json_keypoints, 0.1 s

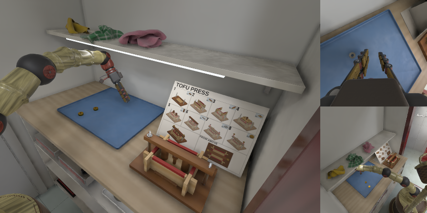R 762 253 69, 19 -49 -85, -39 -83 39, 34. Base. Camera 263 -484 554, 64 56 -52, 69 -72 6
{"arm": {"points": [738.9, 311.7, 170.9, 772.4, 274.9, 58.4, 751.5, 230.2, 79.6]}, "base": [0.0, 0.0, 0.000]}

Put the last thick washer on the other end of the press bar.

{"arm": {"points": [769.7, 324.8, 170.7, 794.3, 313.5, 50.7, 774.6, 265.1, 63.3]}, "base": [0.2, -0.1, 0.000]}
